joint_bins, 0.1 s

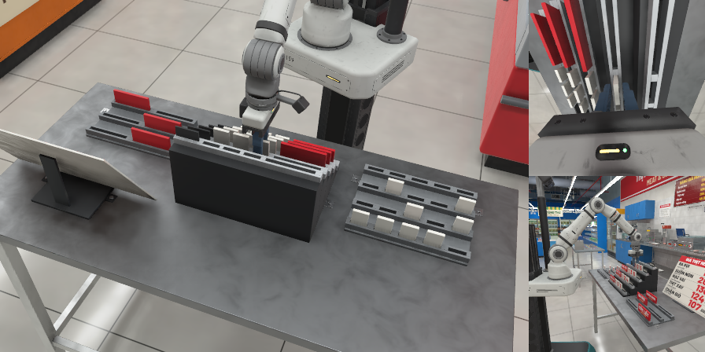R joints -20 36 95 0 49 91, 596 198 162, 0 0 -100, 94 34 0, 20. Torso joints 533. Base. Camera 1303 768 957, -56 -44 -70, -64 77 3

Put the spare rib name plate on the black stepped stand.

128 125 127 128 131 128 47 128 128 128 128
